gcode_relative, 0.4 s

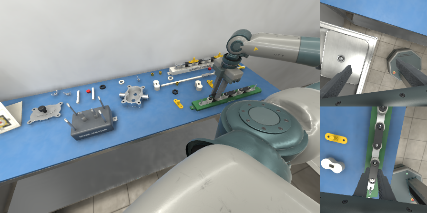R 251 -597 66, 0 -1 -100, -90 43 0, 22. L 451 474 307, 0 0 -100, 0 -100 0, 128. Base. Head -44 49. Camera 107 -55 528, 46 -45 -76, -70 -72 0

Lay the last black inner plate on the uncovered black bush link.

T1 G91 G1 X-0.1 Y-0.7 Z-8.1 A0.0 B0.0 C0.0 S0.0
